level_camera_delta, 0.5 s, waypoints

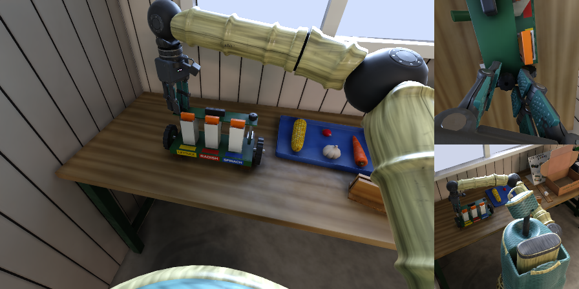R -126 319 549, -1 100 0, -65 0 -76, 28. Base. Camera 495, 0 67 74, 100 0 0

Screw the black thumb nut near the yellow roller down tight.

R500500499500500500486 B500500500
